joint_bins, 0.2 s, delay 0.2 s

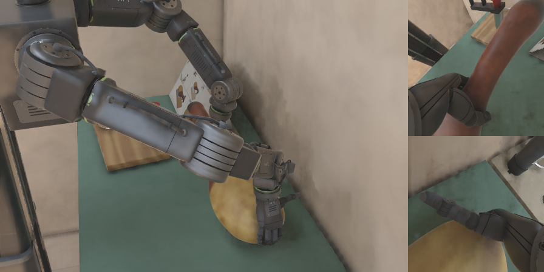R joints 66 29 -108 69 73 -60 135, 526 -171 84, -5 50 -86, 9 -86 -51, 64, tips 101 4 42, 19 79 105, 4 81 106, -10 81 102, -27 79 90. L joints 83 20 -125 79 101 -63 -130, 485 128 144, 38 1 -92, 92 -10 38, 49, tips 17 -11 104, 19 -70 105, 4 -76 105, -10 -78 102, -22 -78 90. Torso joints 919. Base. Camera 144 -983 909, 22 82 -53, 96 -27 -1

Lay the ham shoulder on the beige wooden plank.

132 130 129 129 130 127 111 153 128 128 128 128 128 128 128 128 128 128 128 128 127 126 128 136 128 124 146 129 135 157 108 128 128 128 128 128 128 128 128 128 128 128 128 128 128 128 126 128 128 128
